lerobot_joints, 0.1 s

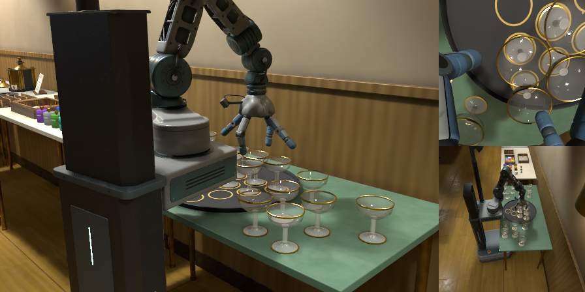R joints -56 81 13 134 0 33 -22, 407 17 863, 0 0 -100, 100 -6 0, 105, tips 0 -62 158, 130 0 132, 0 62 158, -130 0 132. Torso joints 584. Base. Camera -729 -753 1227, 75 61 -26, 62 -78 -2
{"j1.pos": -56.0, "j2.pos": 81.4, "j3.pos": 12.6, "j4.pos": 133.9, "j5.pos": -0.2, "j6.pos": 33.3, "j7.pos": -22.1, "grip.pos": 65, "thumb_x.pos": 0.0, "thumb_y.pos": -62.2, "thumb_z.pos": 157.9, "index_x.pos": 130.1, "index_y.pos": 0.0, "index_z.pos": 131.9, "middle_x.pos": 0.0, "middle_y.pos": 61.7, "middle_z.pos": 157.8, "ring_x.pos": -130.1, "ring_y.pos": 0.0, "ring_z.pos": 131.9, "t1.pos": 583.5, "forward.pos": 0.0, "left.pos": 0.0, "turn_left.pos": 0.0}

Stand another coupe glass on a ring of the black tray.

{"j1.pos": -52.1, "j2.pos": 86.0, "j3.pos": 10.5, "j4.pos": 137.3, "j5.pos": -0.2, "j6.pos": 32.1, "j7.pos": -40.0, "grip.pos": 65, "thumb_x.pos": 0.0, "thumb_y.pos": -62.6, "thumb_z.pos": 157.9, "index_x.pos": 130.4, "index_y.pos": 0.0, "index_z.pos": 131.7, "middle_x.pos": 0.0, "middle_y.pos": 61.8, "middle_z.pos": 157.8, "ring_x.pos": -130.4, "ring_y.pos": 0.0, "ring_z.pos": 131.7, "t1.pos": 583.5, "forward.pos": 0.1, "left.pos": 0.0, "turn_left.pos": 0.0}
